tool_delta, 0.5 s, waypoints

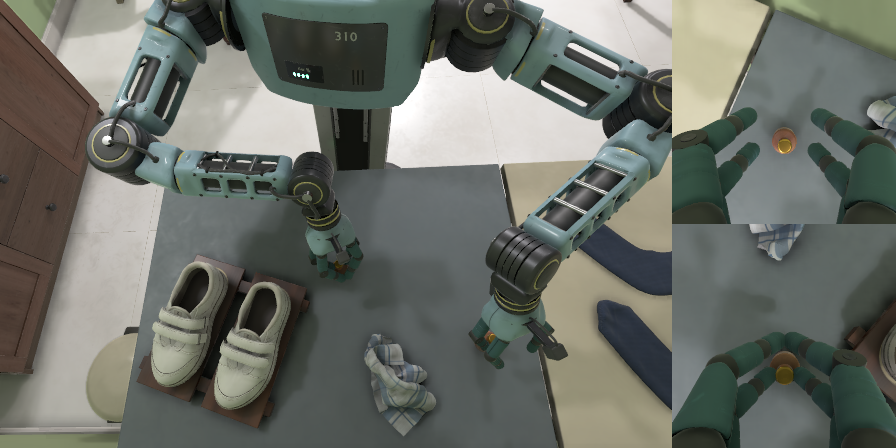R -34 722 212, 17 91 -39, -92 0 -40, 0, tips 19 -6 131, 19 7 131, -19 16 131, -19 -15 131. L 246 686 64, 16 91 -39, -92 -1 -40, 46, tips 18 31 131, 19 -31 131, -19 -31 131, -19 31 132. Base. Camera 795, -6 92 39, 100 6 0

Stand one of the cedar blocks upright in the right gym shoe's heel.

R537503421t500502499i500497499m500495498r500505498 L500500500500500500501t500500500i500500500m500500500r500500500 B500500500
